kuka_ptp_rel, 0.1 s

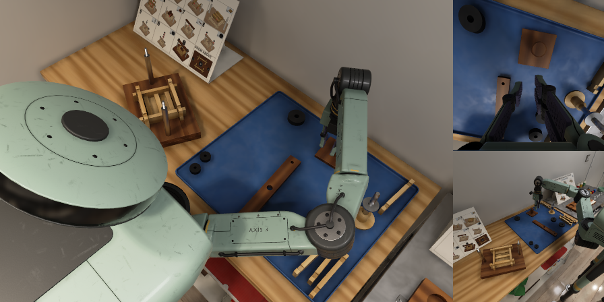R joints 57 104 -79 91 -76 100 21, 751 -94 127, 0 0 -100, 26 -97 0, 23. Torso joints 611. Base. Camera 54 -348 1046, 42 39 -82, 70 -71 2

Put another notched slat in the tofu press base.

PTP_REL {A1 0.40, A2 -0.30, A3 -0.66, A4 -3.13, A5 -0.79, A6 -0.15, A7 -1.84}
